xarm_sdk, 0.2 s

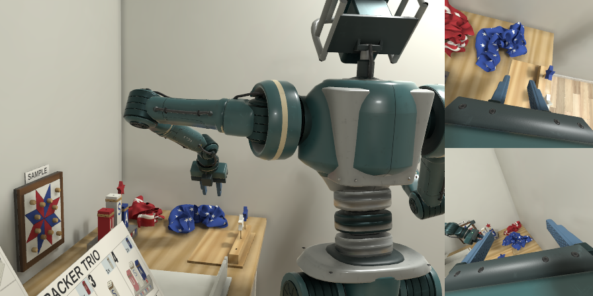R 573 -163 366, 61 79 -7, 78 -62 -10, 110. L 521 242 181, 54 -23 -81, -40 -91 -1, 38. Base. Camera -960 571 582, 96 -23 -17, -23 -97 3
right.set_servo_cartesian([573.4, -162.7, 366.3, -125.8, -83.1, -2.3])
right.set_gripper_position(850)
left.set_servo_cartesian([520.9, 241.6, 181.1, -179.5, -35.9, -24.1])
left.set_gripper_position(292)
base.move(0.0, 0.0, 0.0)

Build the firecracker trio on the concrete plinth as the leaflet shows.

right.set_servo_cartesian([573.3, -162.8, 366.0, -125.4, -83.1, -2.7])
left.set_servo_cartesian([507.4, 190.1, 168.9, -179.7, -37.3, -24.0])
base.move(0.0, 0.1, 0.0)
